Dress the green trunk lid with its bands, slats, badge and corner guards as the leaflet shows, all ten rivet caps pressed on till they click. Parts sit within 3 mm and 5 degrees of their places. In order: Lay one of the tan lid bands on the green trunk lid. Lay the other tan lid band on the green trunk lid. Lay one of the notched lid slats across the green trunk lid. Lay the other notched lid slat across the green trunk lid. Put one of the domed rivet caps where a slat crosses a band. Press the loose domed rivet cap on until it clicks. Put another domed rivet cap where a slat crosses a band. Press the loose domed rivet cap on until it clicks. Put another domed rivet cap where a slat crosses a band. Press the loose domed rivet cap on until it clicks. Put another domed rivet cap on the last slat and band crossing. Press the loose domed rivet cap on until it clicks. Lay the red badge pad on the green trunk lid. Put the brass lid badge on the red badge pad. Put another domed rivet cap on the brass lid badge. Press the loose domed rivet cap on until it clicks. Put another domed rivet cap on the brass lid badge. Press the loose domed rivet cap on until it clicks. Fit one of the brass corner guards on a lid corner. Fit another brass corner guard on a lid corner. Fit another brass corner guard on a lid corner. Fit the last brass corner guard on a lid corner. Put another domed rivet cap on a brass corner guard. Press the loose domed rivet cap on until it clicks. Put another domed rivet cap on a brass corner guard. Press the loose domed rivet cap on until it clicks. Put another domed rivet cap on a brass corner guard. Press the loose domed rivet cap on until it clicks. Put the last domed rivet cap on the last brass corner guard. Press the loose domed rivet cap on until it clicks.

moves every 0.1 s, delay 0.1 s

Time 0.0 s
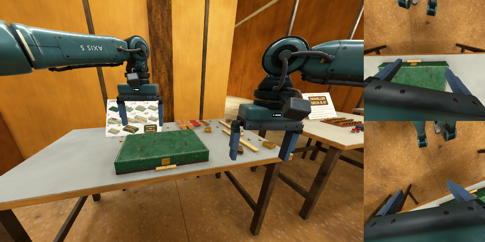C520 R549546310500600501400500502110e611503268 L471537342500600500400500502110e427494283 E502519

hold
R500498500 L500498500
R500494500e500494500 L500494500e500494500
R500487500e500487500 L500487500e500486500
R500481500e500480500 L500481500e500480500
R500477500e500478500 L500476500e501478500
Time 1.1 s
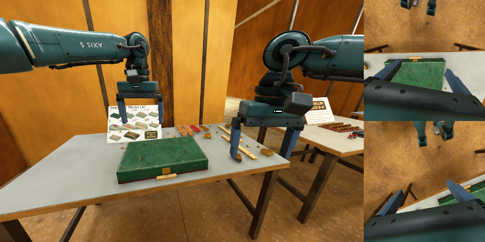C520 R549544310500600501400500502110e610504268 L471535342500600500400500502110e427495283 E502519

R500479500e500479500 L500478500e500479500
R500480500e500479500 L500480500e500479500
R500479500e500479500 L500479500e500479500
R500479500e500479500 L500479500e500479500
R500479500e500479500 L500480500e499479500
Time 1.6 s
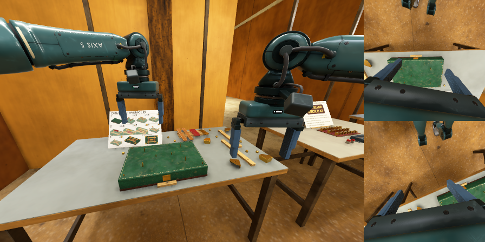C520 R549544310500600501400500502110e610503268 L471535342500600500400500502110e427495283 E502519

R500479500e500479500 L500480500e500479500
R500480500e500479500 L500480500e500479500
R500480500e500479500 L500479500e500479500
R500483500e501480501 L500483500e498480500
R500488500e501484501 L500488500e498483501
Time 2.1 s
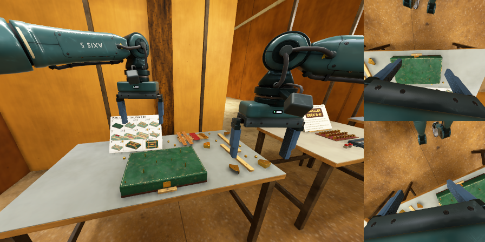C520 R549544310500600501400500502110e610503268 L471535342500600500400500502110e427495283 E502519

hold
hold
hold
hold
hold
L495498495
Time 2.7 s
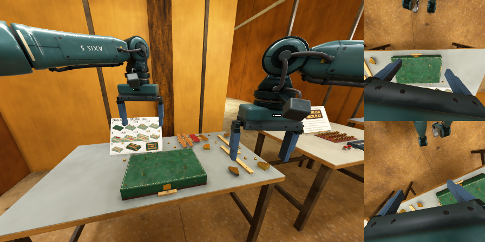C520 R549546310500600501400500502110e611503268 L471537342500600500400500502110e427494283 E502519

L489499490500499500500
L478506480500496500500
L470516472500494500500
L464523466500493500500
L461526464500492500500e449515474
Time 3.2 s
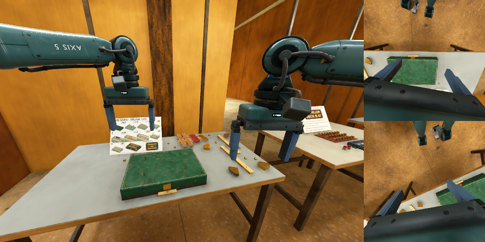C520 R549546310500600501400500502110e611503268 L463540335500600500400500497110e416494277 E502519

L460527463500490500500e447523474
L460527463500490500500e449531474
L461527463499490500500e453536473
L460527463499491500500e456542471
L460528463500491500500
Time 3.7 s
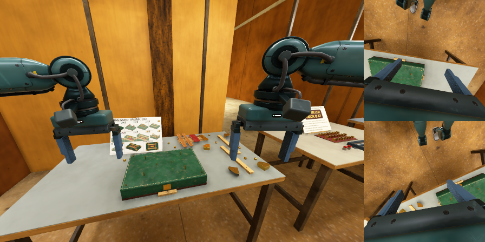C520 R549546310500600501400500502110e611503268 L445552317500600501402500483110e390507263 E502519

L462529464500492500500
L468530469499494500500e473549472
L475528477499496501500
L484523487
L492517493
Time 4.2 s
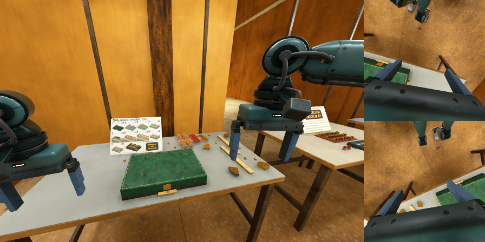C520 R549546310500600501400500502110e611503268 L426569298500600501405501469110e373531247 E502519

L497510497
L499505499
hold
L500500500
hold
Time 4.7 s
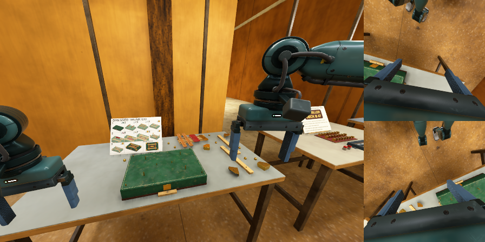C520 R549546310500600501400500502110e611503268 L424574296500600500405500468110e372536244 E502519

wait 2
B500498503
B500496506
B501493510
B501491513
B501489516
B501488519
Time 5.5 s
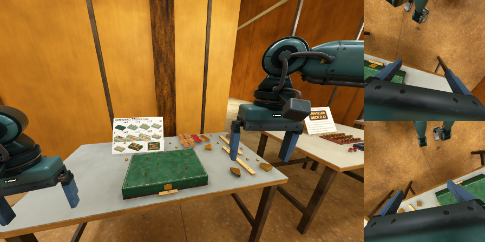C520 R549546310500600501400500502110e611503268 L424574296500600500405500468110e372536244 E502519

B501486522
B502483526
B502480529
B502479531
B502477534
